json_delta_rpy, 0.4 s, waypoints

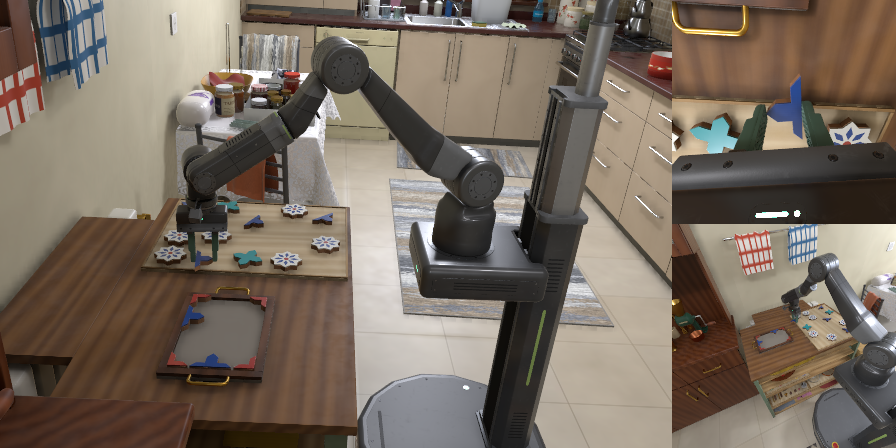R 681 106 55, 0 0 -100, 99 12 0, 38. Base. Camera 425 1395 787, -3 -90 -44, -100 1 5

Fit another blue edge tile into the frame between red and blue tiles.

{"arm": {"position": {"x": -7.2, "y": 145.2, "z": 2.7}, "rotation": {"roll": 0.1, "pitch": 0.2, "yaw": -3.5}, "grip": 0.27}}
